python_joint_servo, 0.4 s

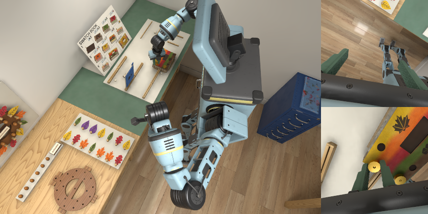R joints 93 62 -116 108 77 -62 -70, 379 -351 865, 0 0 -100, -87 -49 0, 25. L joints 124 71 -81 128 118 -110 62, 283 320 1229, 0 0 -100, 0 -100 0, 110. Torso joints 513. Base. Camera 260 647 2120, 2 -46 -89, -98 -16 6
right.servo_j([1.626, 1.090, -2.030, 1.885, 1.344, -1.076, -1.225])
right.gripper.move(0.025)
left.servo_j([2.158, 1.246, -1.409, 2.228, 2.064, -1.925, 1.085])
left.gripper.move(0.110)
torso.move(0.513)
base.move(0.000, 0.000, 0.000)

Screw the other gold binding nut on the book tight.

right.servo_j([1.583, 1.098, -1.973, 1.879, 1.335, -1.097, -0.323])
right.gripper.move(0.000)
